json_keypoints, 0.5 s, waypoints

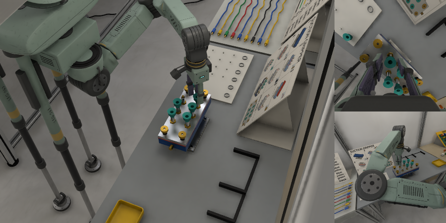R 591 120 995, 0 0 -100, 79 -62 0, 39. Base. Camera 1073 -720 2029, -39 53 -75, 85 52 -8
{"arm": {"points": [590.5, 120.2, 1114.7, 567.4, 138.2, 994.6, 613.9, 101.9, 994.7]}, "base": [0.0, 0.0, 0.000]}

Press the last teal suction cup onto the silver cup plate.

{"arm": {"points": [586.0, 127.1, 1132.7, 562.7, 144.9, 1012.7, 609.0, 108.4, 1012.8]}, "base": [0.1, -0.3, 0.000]}
